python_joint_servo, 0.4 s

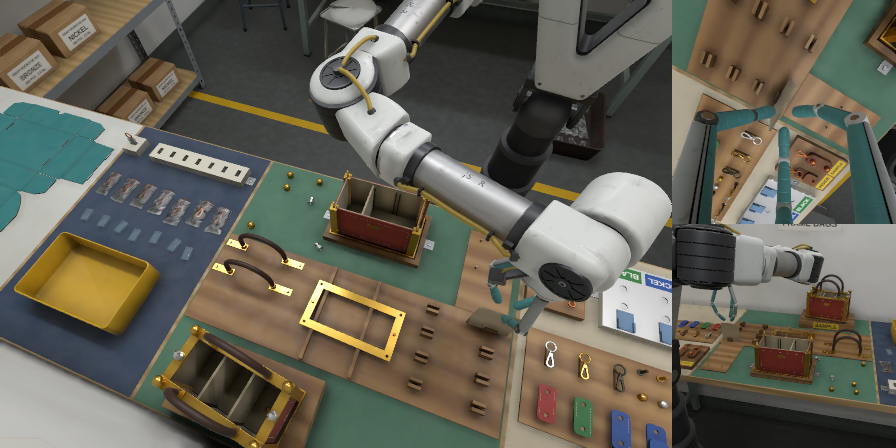R joints 76 17 -80 92 -105 96 65, 464 60 118, 0 0 -100, -99 -14 0, 25, tips 0 -19 199, 16 9 199, -16 9 199. Torso joints 394. Base. Camera 773 -84 740, -44 -28 -86, -49 87 -4
arm.servo_j([1.321, 0.302, -1.397, 1.611, -1.830, 1.675, 1.129])
arm.gripper.move(0.025)
arm.move_thumb(0.000, -0.019, 0.199)
arm.move_index(0.016, 0.009, 0.199)
arm.move_middle(-0.016, 0.009, 0.199)
torso.move(0.394)
base.move(0.000, 0.000, 0.000)

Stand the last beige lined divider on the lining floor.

arm.servo_j([1.272, 0.303, -1.431, 1.590, -1.878, 1.620, 1.109])
